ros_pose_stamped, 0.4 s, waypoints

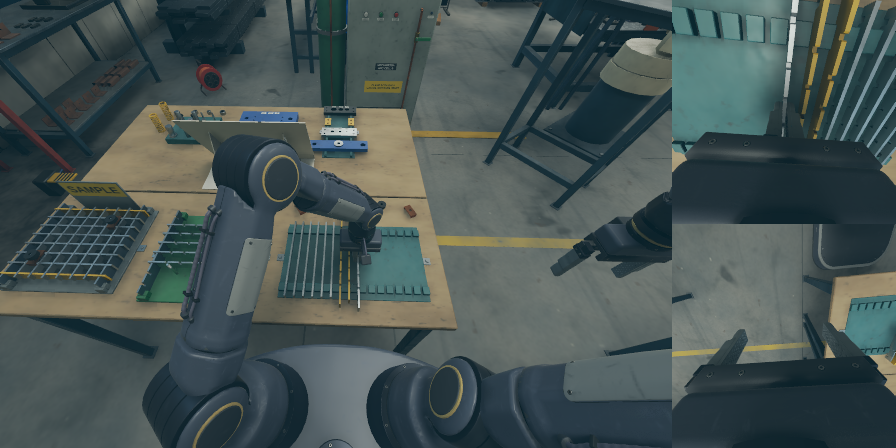R 294 -489 259, 0 0 -100, 0 100 0, 110. L 439 -54 27, 0 0 -100, 0 100 0, 5. Base. Camera 46 0 722, 60 2 -80, 3 -100 0
right_pose: {position: {x: 0.2938, y: -0.4888, z: 0.2586}, orientation: {x: 0.000, y: -1.000, z: -0.001, w: 0.001}}
right_gripper: {position: 0.1100}
left_pose: {position: {x: 0.4391, y: -0.0540, z: 0.0272}, orientation: {x: 0.001, y: 1.000, z: -0.001, w: 0.000}}
left_gripper: {position: 0.0048}
base: {forward: 0.0000, left: 0.0000, turn_left: 0.000}

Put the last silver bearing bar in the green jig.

right_pose: {position: {x: 0.2940, y: -0.4888, z: 0.2585}, orientation: {x: 0.000, y: -1.000, z: 0.000, w: 0.001}}
left_pose: {position: {x: 0.4380, y: -0.0461, z: 0.0831}, orientation: {x: -0.021, y: 1.000, z: -0.001, w: 0.000}}
left_gripper: {position: 0.0000}
base: {forward: 0.0001, left: -0.0001, turn_left: 0.000}
